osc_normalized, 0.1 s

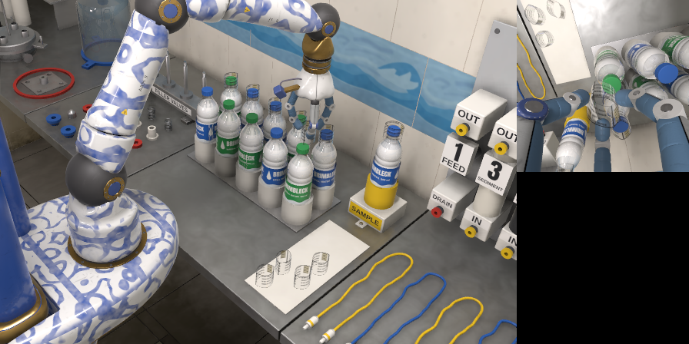R 526 -119 288, -1 0 -100, 67 74 0, 34, tips 0 -25 147, 21 12 147, -22 12 147. Base. Camera -342 -814 1027, 56 55 -62, 72 -69 4

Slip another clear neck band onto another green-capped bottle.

[0.003, 0.019, -0.031, 0.000, 0.000, 0.000, 0.74, 0.000, 0.000, 0.000, 0.000, 0.000, 0.000, 0.000, 0.000, 0.000, 0.000, 0.000, 0.000]
